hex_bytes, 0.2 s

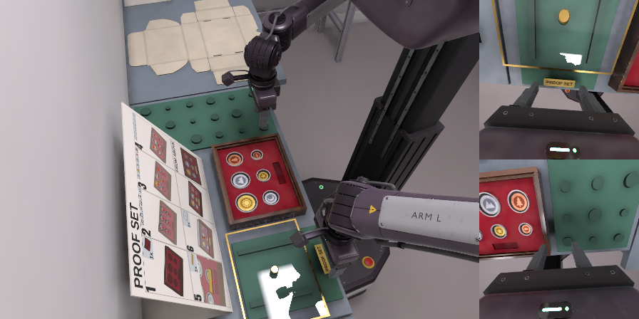R 51 732 677, 0 100 0, -23 1 97, 49. L 186 770 294, 0 100 0, -23 0 97, 81. Base. Camera 822, -1 81 58, 100 1 0

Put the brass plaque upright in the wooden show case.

7BEA597FE8008008008D9800800800800800800438800800800
